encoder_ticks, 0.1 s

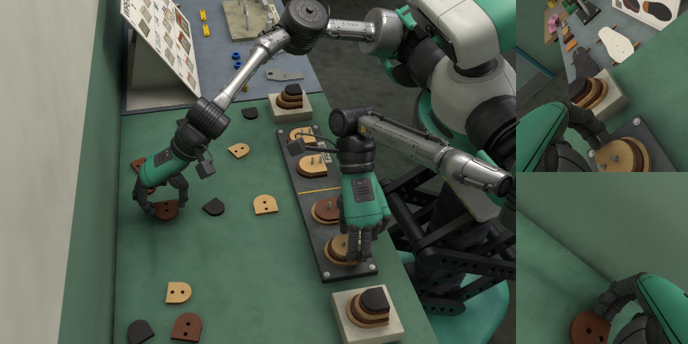R joints 124 8 -112 58 -98 61 -120, 730 -12 887, 1 -1 -100, 100 -8 1, 44, tips 15 15 124, 24 74 125, 6 74 126, -10 41 60, -22 40 55. L joints 149 39 -119 126 103 -108 157, 419 193 911, 0 1 -100, -11 -99 -1, 45, tips 15 -15 125, 23 -75 125, 6 -75 126, -10 -42 60, -21 -41 55. Torso joints 130. Camera 711 658 1624, -18 -68 -71, -96 27 -1
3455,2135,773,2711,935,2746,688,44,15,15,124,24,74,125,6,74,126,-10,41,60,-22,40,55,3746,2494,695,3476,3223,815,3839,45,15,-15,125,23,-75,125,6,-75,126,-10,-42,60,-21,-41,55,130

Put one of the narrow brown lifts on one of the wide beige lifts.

3514,2168,768,2809,930,2820,806,29,15,20,124,24,73,125,6,72,125,-10,41,61,-20,40,55,3765,2513,710,3477,3207,803,3769,52,15,-11,125,23,-80,125,6,-80,126,-10,-42,61,-21,-41,56,130
